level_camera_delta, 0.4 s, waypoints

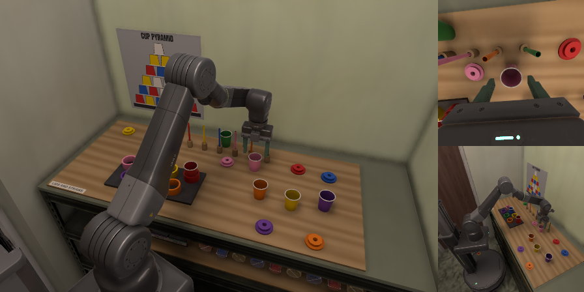R 138 728 935, 0 100 0, 95 0 -32, 72. Base. Camera 826, 0 60 80, 100 1 0

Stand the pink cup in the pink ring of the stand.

R500531500500500500500
